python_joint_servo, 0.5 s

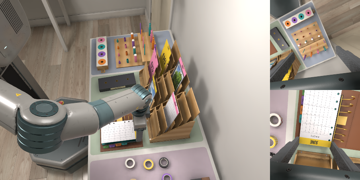R joints 89 23 -122 82 97 -60 39, 645 -161 49, -6 -2 -100, -29 96 0, 94. L joints 116 68 -96 111 -74 104 -136, 503 420 420, 0 0 -100, 0 100 0, 128. Torso joints 775. Camera 745 -536 909, -14 55 -82, 98 18 -5
right.servo_j([1.555, 0.403, -2.129, 1.425, 1.688, -1.055, 0.687])
right.gripper.move(0.094)
left.servo_j([2.026, 1.183, -1.667, 1.934, -1.293, 1.811, -2.366])
left.gripper.move(0.128)
torso.move(0.775)

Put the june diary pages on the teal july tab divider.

right.servo_j([1.525, 0.394, -2.129, 1.399, 1.673, -1.042, 0.682])
right.gripper.move(0.091)
